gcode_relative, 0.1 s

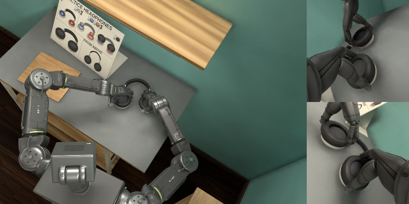R 600 -34 901, -1 -1 -100, 70 71 -1, 81, tips 13 -11 103, 18 90 104, 3 91 104, -11 89 102, -23 83 88. L 560 86 902, 0 0 -100, -75 66 0, 81, tips 13 12 103, 17 -91 104, 3 -91 105, -12 -88 103, -23 -84 88. Base. Camera -41 -186 2341, 42 8 -91, 41 -90 11

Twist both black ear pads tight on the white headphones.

T1 G91 G1 X0.5 Y0.1 Z0.0 A-0.1 B0.0 C-5.8 S73.7
T2 G91 G1 X-0.5 Y-0.3 Z0.0 A0.0 B0.0 C-4.3 S74.8
